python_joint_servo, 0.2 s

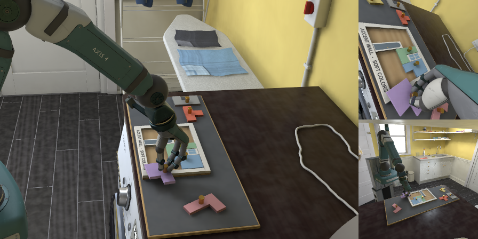R joints 12 15 120 25 -10, 502 -85 1104, -29 -4 -96, 95 -6 -29, 7, tips 15 35 124, 24 58 125, 6 56 125. Torso joints 759. Base. Camera -24 -808 1809, 52 67 -53, 81 -58 5
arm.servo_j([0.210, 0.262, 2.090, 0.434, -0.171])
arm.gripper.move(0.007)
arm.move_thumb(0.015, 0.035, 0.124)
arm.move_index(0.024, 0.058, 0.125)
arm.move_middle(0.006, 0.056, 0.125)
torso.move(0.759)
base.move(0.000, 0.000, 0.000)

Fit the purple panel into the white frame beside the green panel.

arm.servo_j([0.111, 0.283, 2.076, 0.375, 0.002])
arm.gripper.move(0.000)
arm.move_thumb(0.016, 0.039, 0.123)
arm.move_index(0.023, 0.054, 0.124)
arm.move_middle(0.006, 0.053, 0.124)
